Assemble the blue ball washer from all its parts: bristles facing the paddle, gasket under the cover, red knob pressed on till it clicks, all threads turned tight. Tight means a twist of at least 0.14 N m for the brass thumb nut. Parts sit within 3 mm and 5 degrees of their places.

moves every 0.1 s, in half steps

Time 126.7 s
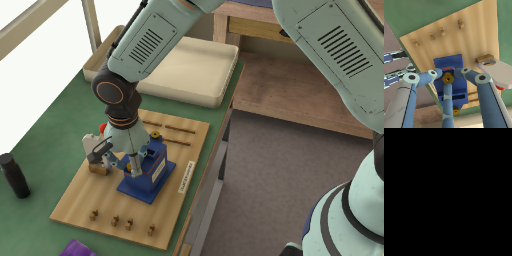C546 R466672387500600501451499587028t500478646i519511646m481510646e522544372

R500502500498396499500
R500502500498396499500
R500502500500396500500
R498502499500396500500
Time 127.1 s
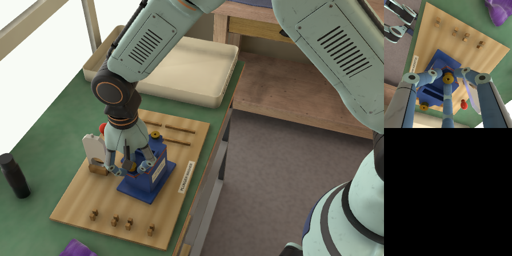C546 R466672387500600501404500527028t500478646i519511646m481510646e522544373

R498502499500396500500
R499502504500396500500
R500502503500396500500
R500502500500398500500
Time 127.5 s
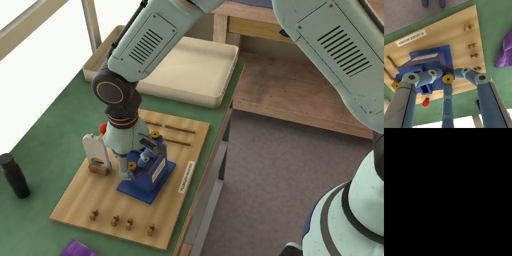C546 R466672387499600501413500451028t500478646i519511646m481511646e522544373

R500502497500398500500
R500502500498396499500
R500502500500396500500
R500502500500396500500m501499500
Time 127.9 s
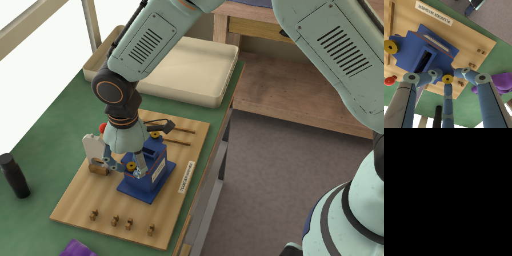C546 R466672387500600500462500407028t500479646i519511646m481512646e522544373

R500502500500396500500t500499501
R500502500500398500500
R500502500500396500500
R497502500500396500500i499498499
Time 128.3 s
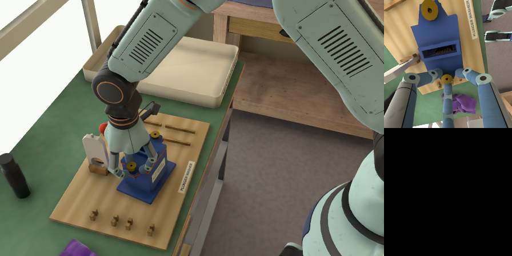C546 R466672387500600500548500412029t500479646i519516647m481511646e522544373

R497502500500396500500t500498501i499495499
R498502503500402500500i501491499
R498502503500438500500i503487499
Ri504490500
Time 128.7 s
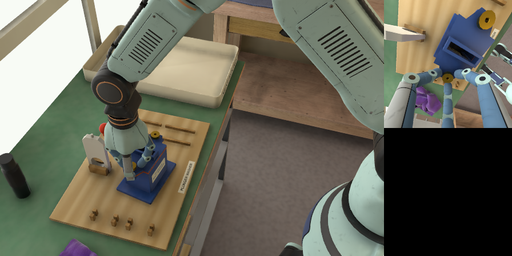C546 R466672387500600500590500456028t500478647i517514646m481511646e521544373

hold
R500500500t500501499
Rt500506500i497499501m504498500
R499502502500506500500t500505500i497500501
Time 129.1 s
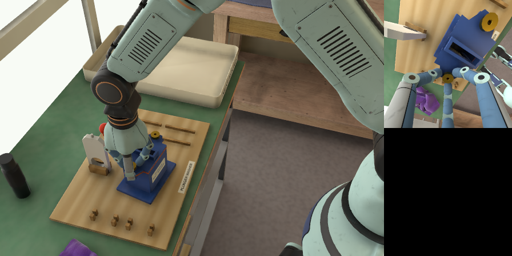C546 R466672387500600500591500459025t500479646i518508646m482510646e521544373

R500502500500518500500t500502500i496500501m504498500
R501502498500552500500t500503498i498500499m501499499
R501504498500586500500t500506497i494498497m505497497
R503504500500602500500t500511495i490496495m509494495
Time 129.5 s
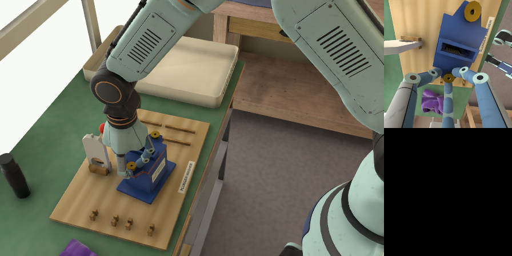C546 R465672387499600500571501430024t500477648i519507646m486509646e521544373

R507504500500606500500t500513495i487496494m509494495
R510504503498608499500
R506502502500608500500t500508497m503499499
R504502498500608500500i488499496m508499497
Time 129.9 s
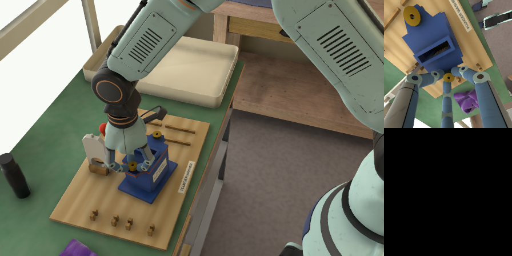C546 R465672388500600500501500400017t500483646i519505645m487505644e521544373

R502502497500606500500t500506497i489497496
R502502497500606500500m510499496
R502502494500606500500
R502502494498606499500
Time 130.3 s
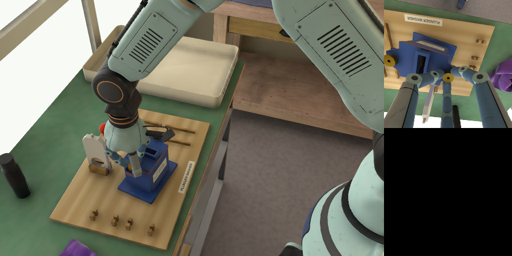C546 R466672388499600501430500429017t500482646i518504645m487504644e522544373

R502502494498606499500i491498497m509500497
R500502493500606500500
R500502493500604500500
R498502493500604500500t499507497i492497497m510501496
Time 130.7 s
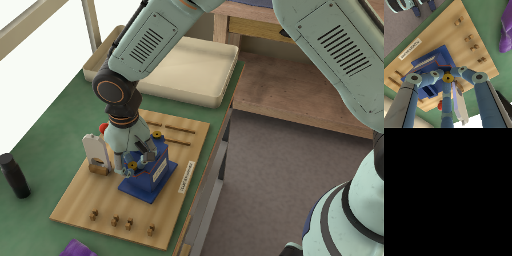C546 R466672388500600501400500498017t500483646i518504646m486505644e522544373

R498502493500606500500
R498502493499606502500
R495502494499606502500
R494502495500606500500t499505498i493498497m512500496
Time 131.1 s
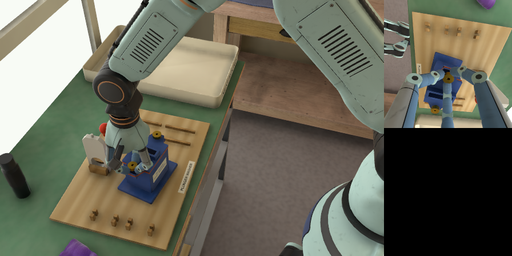C546 R466672388500600501428500569017t500484645i517503645m486507644e522544373

R494502495500606500500
R495502496499604502500
R495502496499606502500t499505498m512497495
R494502498500606500500t499504498
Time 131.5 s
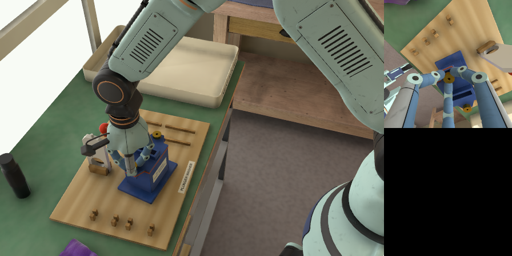C546 R467672387500600500498500600017t500485645i518503645m486509645e522544373

R494502498502604501500t499504498
R493502500502604501500t499503498m511495494
R494502501500604500500t499503498
R494502501499606502500t499503499i492499497m510494495
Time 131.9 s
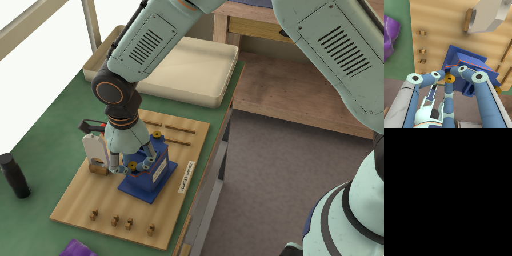C546 R466672387501600500569499573017t500485645i518503645m487509644e521544373

R497502500500606503500t499503499m510494495
R497502500500606500500t499503499i491500497
R497502500500598500500t499503499m511493494
R499502502500562500500t499503498i490500497
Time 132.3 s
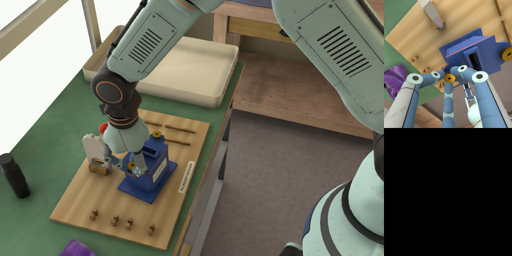C546 R466672387500600500600500505017t500485645i519503645m488509644e521544373

Rt499503498
R499502502500504500500t499504498m510494494
Rt499504499m510494495
R500502500500498500500t499503499i493500498m507495496
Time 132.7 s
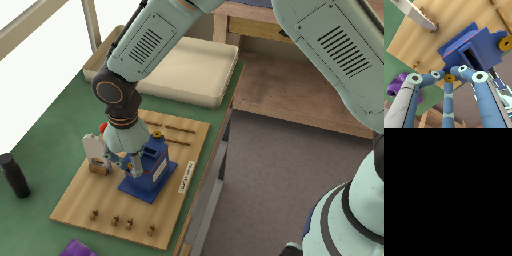C546 R466672387500600500600500495017t500485645i519503645m488508644e521544373

R500502500500492500500t500501500i497500500m503498499
R499500502500482500500t500499500i501501500m499501500
R499500502500454500500t500497500i503501500m498502500
R500500500500424500500
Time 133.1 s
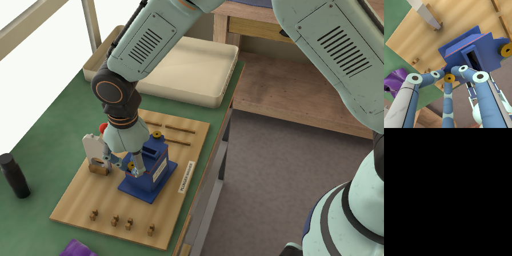C546 R466672387500600500599500512020t500483645i520505646m485508644e521544373

R500498500500410500500
R500498500500408500500
R500498500500408500500
R500500500500410500500
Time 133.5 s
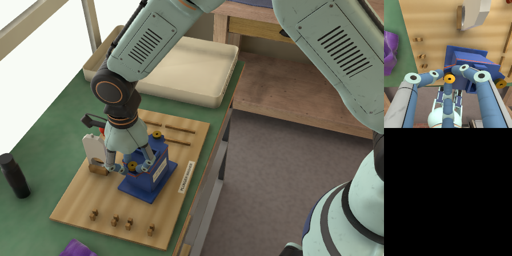C546 R466672387500600500569500572024t500481645i522504646m484509644e522544373

R499500502500408500500
R499498502500408500500
R499498502500408500500m503502499
R499500502500414500500m504502499
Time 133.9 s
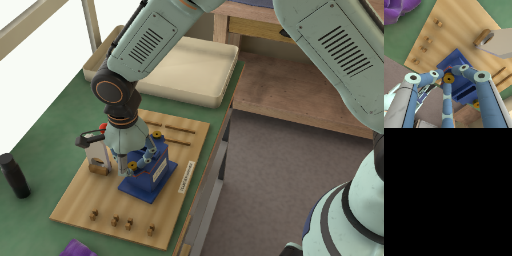C546 R466671387500600501516499599025t500481645i522504646m482508645e522543372

R499500502500448500500m505502499
R499500502500482500500m506502499
Rm506502499
hold
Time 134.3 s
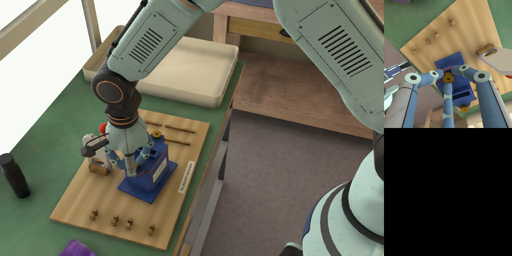C546 R466671387500600501483499599024t500481645i522504646m483510645e522543373

Rm506502498
Rm506501498
hold
Rt500499501i498503501m500502501
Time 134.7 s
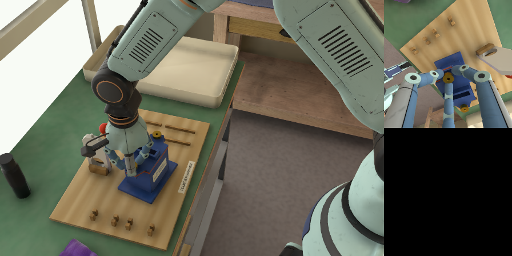C546 R466671387500600501483499599024t500481645i522504646m485511645e522543373

Rt500502501i493505501m497501501
R498498499500504500500t500503501m496500502
R498500499500508500500t500504500i494501500
R500502500500510500500t500501500
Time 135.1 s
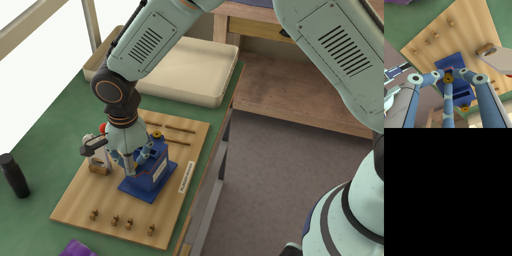C546 R466671387500600501486499599022t500484647i516509647m481511647e522543372

R500502500500516500500t500512494i484491491m516490492
R500502500500528500500t500521488i475485482m527484483
R500502500500542500500t500513493i483491489m517490490
R500502500500556500500t500514492i480491488m519488488
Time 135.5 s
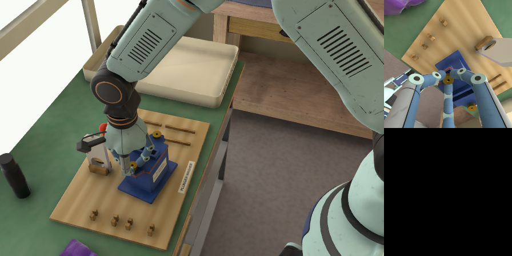C546 R466672387500600501506499600016t500487645i513505645m484511646e521544372

R500502500500546500500t500517490i477491485m522485485
R501502498500520500500t500519489i474490483m524483483
Rt500521487i471488479m528481479
Rt500524484i468487475m531479475
Rt500526482i465485471m533477471
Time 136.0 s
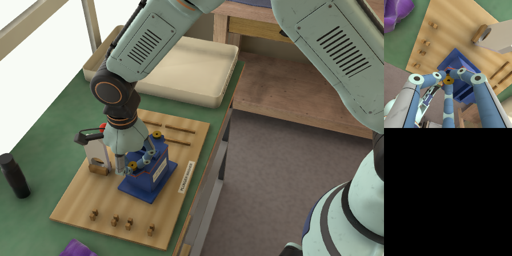C546 R465672387500600501527499596015t500487645i513505645m484511645e521544373

R503500500500512500500t500526482m534477470
R503500500500532500500i465486471m534476470
R503500500500532500500
R503500500500516500500
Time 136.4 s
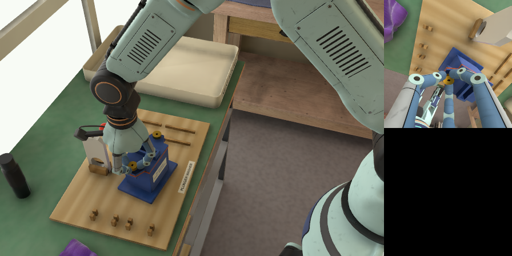C546 R465672387500600501542499591014t500488644i513504644m485512645e521544373

Ri464488471m533475470
hold
hold
R503500500500512500500
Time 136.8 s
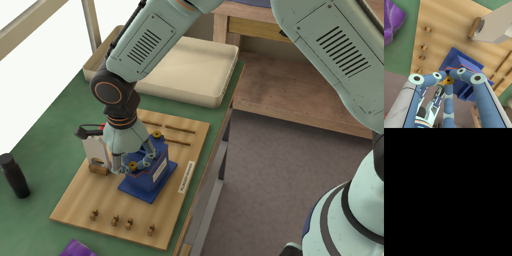C546 R465672387500600501544499590014t500488644i513504644m484511645e521544373

R503500500500532500500
R504500498500532500500i463488471m533474469
hold
hold
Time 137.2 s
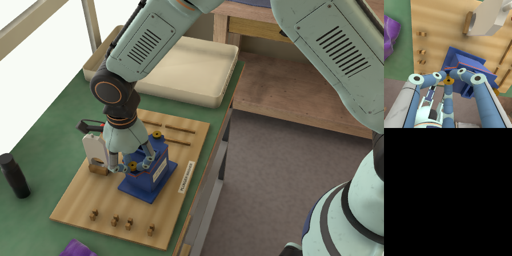C546 R465672388500600501559499580014t500488644i513505644m484510645e521544373

R504500498498502499500
R504500498498516499500
R505500496500528500500
R505500496500522500500
